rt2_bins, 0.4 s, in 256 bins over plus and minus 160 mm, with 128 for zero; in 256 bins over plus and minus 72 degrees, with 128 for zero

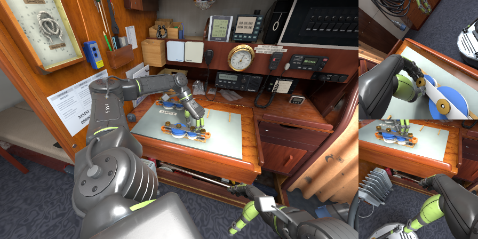R 281 141 64, -42 30 -86, 73 67 -12, 96, tips 15 -12 123, 21 106 124, 4 106 125, -13 107 122, -28 104 102. L 380 484 71, 0 0 -100, -32 95 0, 17, tips 15 -30 124, 24 -62 125, 6 -62 125, -10 -43 56, -22 -41 51. Base. Head 59 38. Camera 64 78 527, 40 67 -62, 86 -51 0

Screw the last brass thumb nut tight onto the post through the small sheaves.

0 129 128 128 128 128 128 0 128 128 128 128 128 128 128 128 128 128 128 128 128 128 128 129 128 128 128 128 77 249 128 132 129 129 126 129 128 127 129 128 128 128 128 128 128 128 128 128 128 128
